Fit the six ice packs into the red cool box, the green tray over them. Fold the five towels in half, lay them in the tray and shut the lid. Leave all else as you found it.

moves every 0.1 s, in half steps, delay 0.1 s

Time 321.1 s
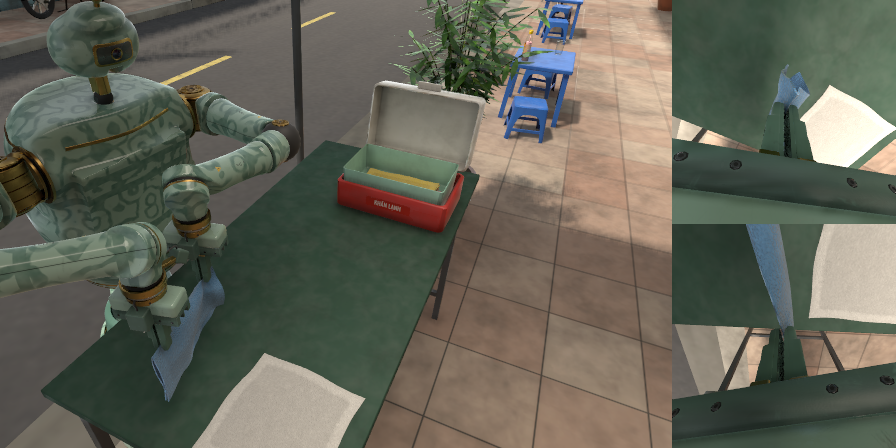C536 R428661384499600500599501486004e360601364 L435661429500600500599500486003e471611492

R572466489500472497500 L529466489500472500500
R572466489500470497500 L530466488500472500500
R574468491499472499500 L530466488500472500500
R574468491499472499500 L530468485499472499500
R572468492499472499500 L530470485499472499500
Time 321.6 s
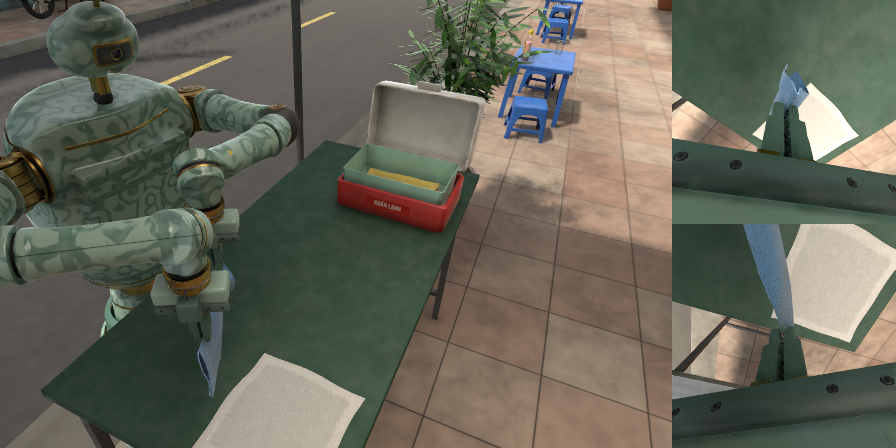C536 R448652381500600500599500511004e377596370 L443652425499600500599501512003e471603492

R568470493499474499500 L527472485500474500500
R562472496499476499500 L524474485500478500500
R555478497499478499500 L520476486500480500500
R547482497499480499500 L517478489499482499500e493494493
R538484497499484499500 L516482491499484499500e494496494
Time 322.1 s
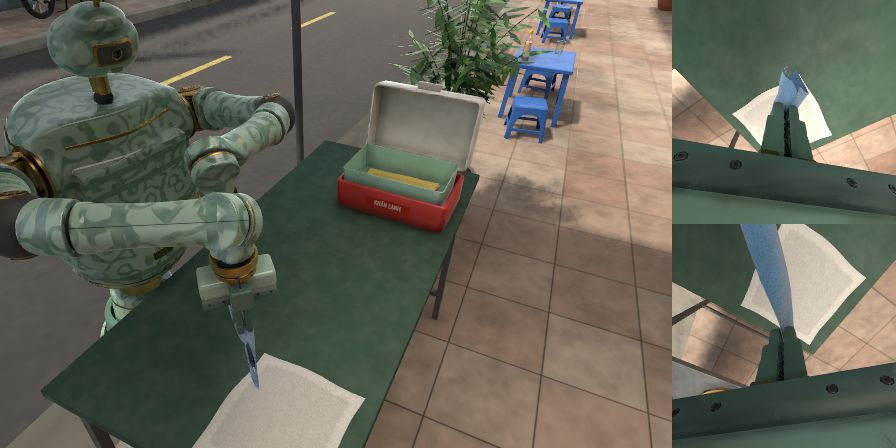C536 R466644379500600500594500533004e394592382 L450644421500600500594500534003e468597491

R528486498500488500500 L513488493500488500500
R516492499 L506492497
hold
R500498500499498499500
hold
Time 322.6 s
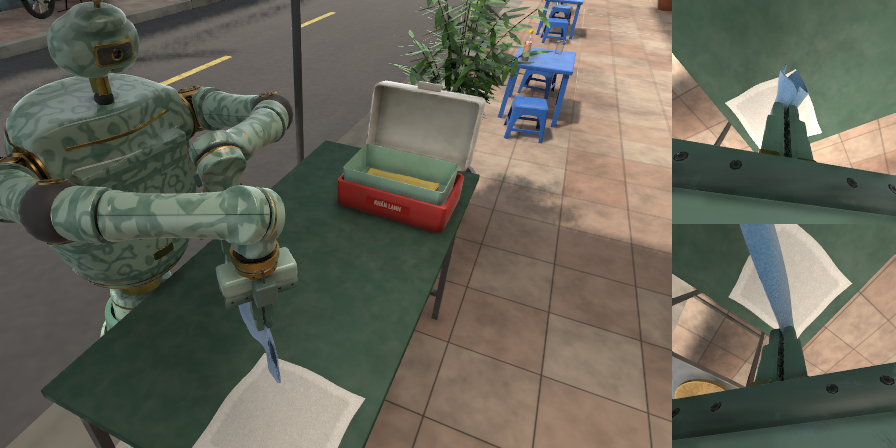C536 R472642378500600500591500542004e401592390 L453642420500600500591500542003e467596490

hold
hold
B500502501
B500509508
B500521520
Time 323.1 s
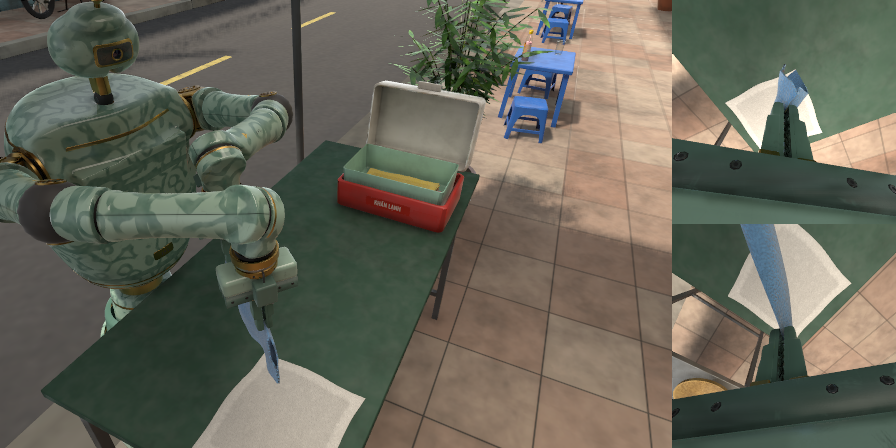C536 R472642379500600500591500542004e401592390 L453642420500600500591500542003e467596491

R503498506499500501500 B500534532
R504498510 L505498509 B499546542
B499554549
B498559554
B498560556
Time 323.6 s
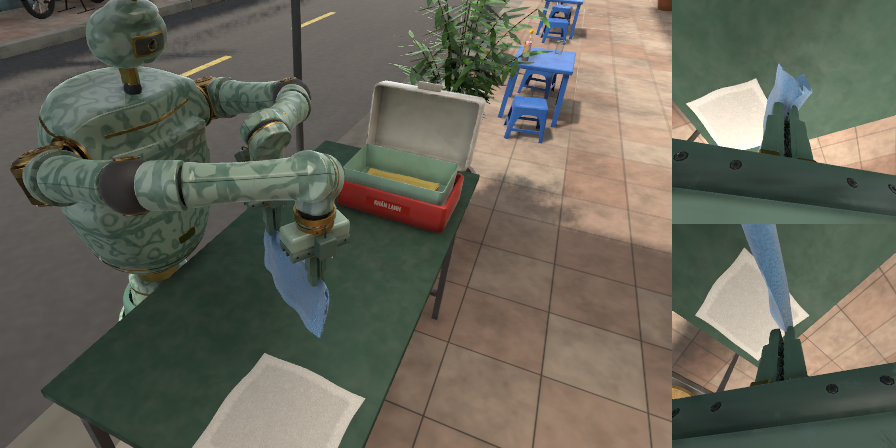C536 R497642410500600500585500553004e424592412 L473642448500600500585500553003e477596520

R499498501 B498559554
B499554549
B499546542
B500535533
B500522521
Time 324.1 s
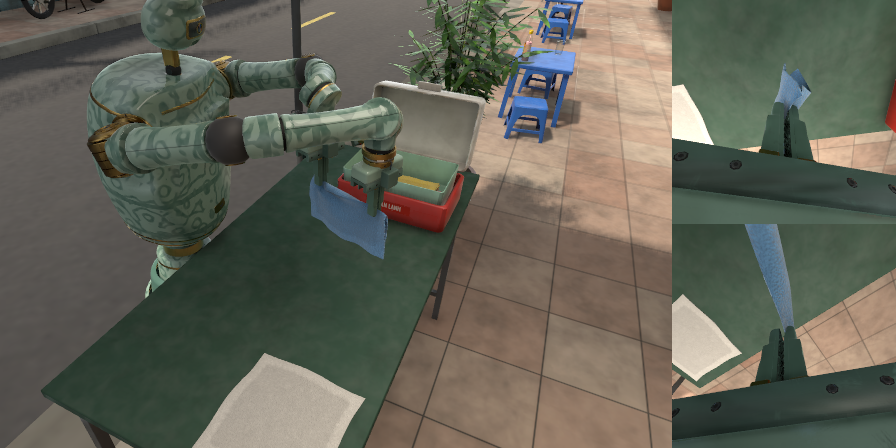C536 R526642464500600499573501568004e454592452 L495642497500600499573501568003e486596568

B500510510
B502506506
B505510511
B509519519
B512527528
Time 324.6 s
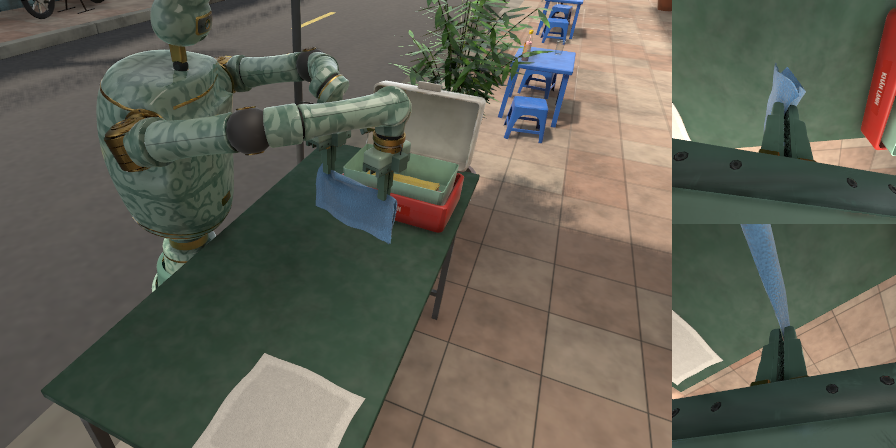C536 R532642477500600500570500572004e462592463 L499642508500600500570500572003e487596581

B515533534
B517538539
B519542543
B519544545
B519544545
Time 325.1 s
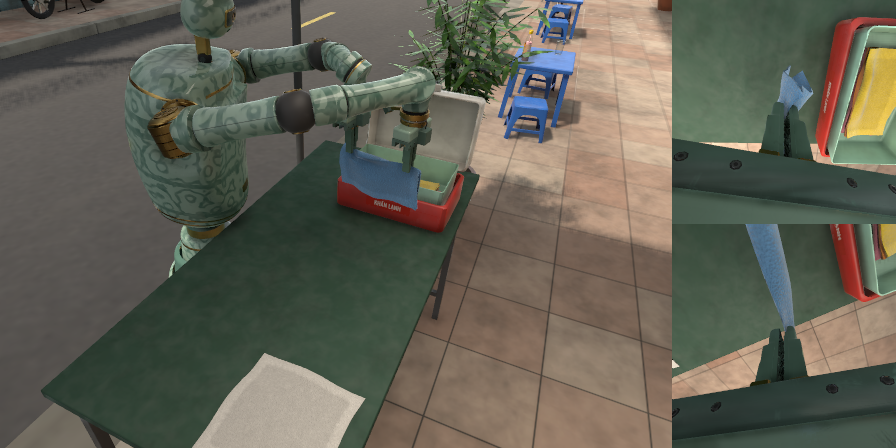C536 R552642514500600500560500580004e484592490 L515642541500600500560500580003e494596610

B519543544
B518540541
B515535537
B513530531
B511523524
